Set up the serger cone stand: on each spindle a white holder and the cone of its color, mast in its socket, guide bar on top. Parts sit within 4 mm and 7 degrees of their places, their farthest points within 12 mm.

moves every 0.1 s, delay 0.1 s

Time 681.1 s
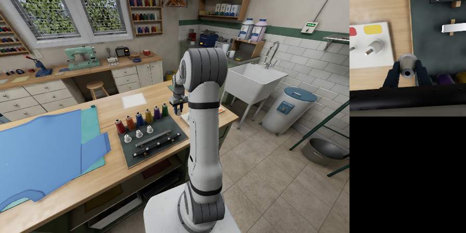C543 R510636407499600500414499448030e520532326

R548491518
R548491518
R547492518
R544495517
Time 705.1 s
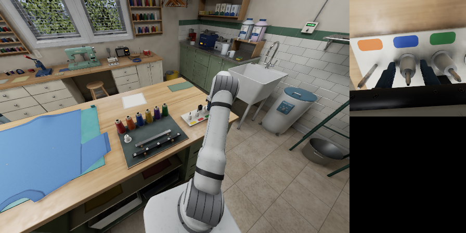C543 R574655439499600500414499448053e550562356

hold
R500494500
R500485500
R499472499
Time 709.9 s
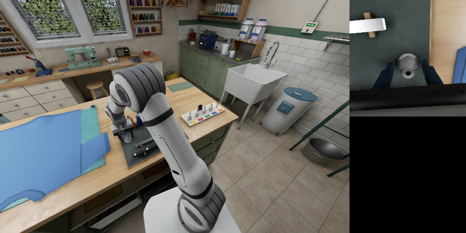C543 R427656363500600499414499448055e483539316

hold
hold
R500500500500500500496
hold
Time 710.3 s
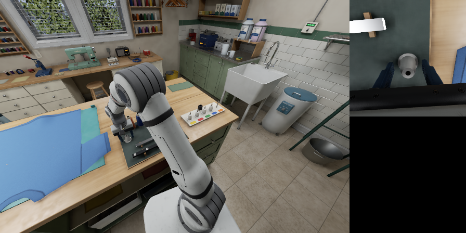C543 R427656363500600499414499448055e483539316

hold
R500500500500500500496
hold
R500500500500500500496
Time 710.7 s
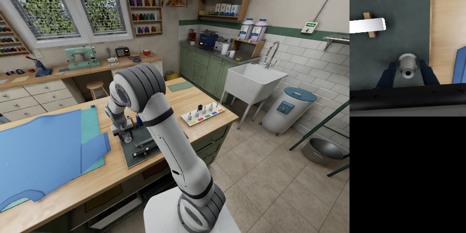C543 R427656363500600499414499448047e483539316

hold
R500499499500500500496
hold
R500500500500500500496
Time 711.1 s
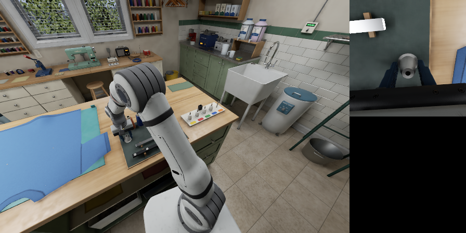C543 R427656363500600499414499448039e483539316

hold
R500500500500500500496
hold
R500499500500500500496
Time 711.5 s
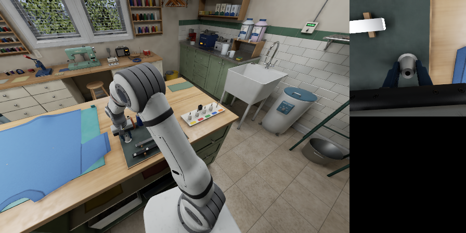C543 R427656363500600499414499448031e482539316

hold
R500500500500500500496
R500498500
R502490501
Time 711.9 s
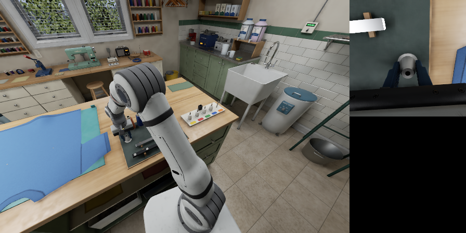C543 R427656363500600499414499448030e482539316

R506480503
R517471508
R529467514
R541471520
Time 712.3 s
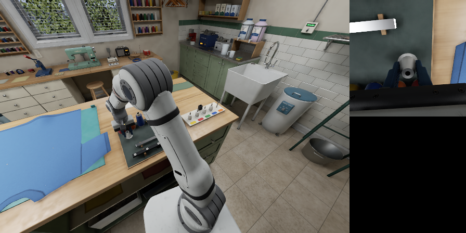C543 R432647366500600499414499448030e487536314

R547478523
R549485525
R550489526
R551492526
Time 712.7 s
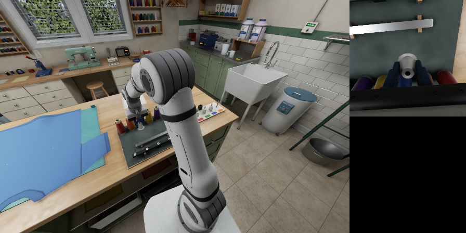C543 R451638376499600499414499448030e499531313

R552495525
R552497526
R552497526
R551497526
